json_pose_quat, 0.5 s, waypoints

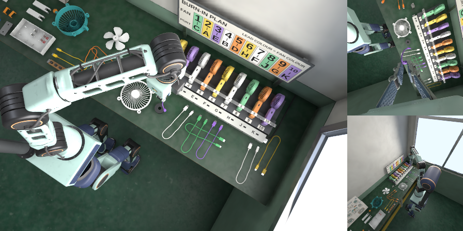R 370 -293 487, -5 6 -100, 99 -12 -6, 15. Base. Camera 200 -445 1232, 16 12 -98, 52 -85 -1
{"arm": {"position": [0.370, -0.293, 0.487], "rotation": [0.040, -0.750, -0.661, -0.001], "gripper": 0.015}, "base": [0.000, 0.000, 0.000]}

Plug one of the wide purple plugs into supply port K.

{"arm": {"position": [0.321, -0.370, 0.490], "rotation": [0.013, -0.678, -0.734, -0.016], "gripper": 0.000}}
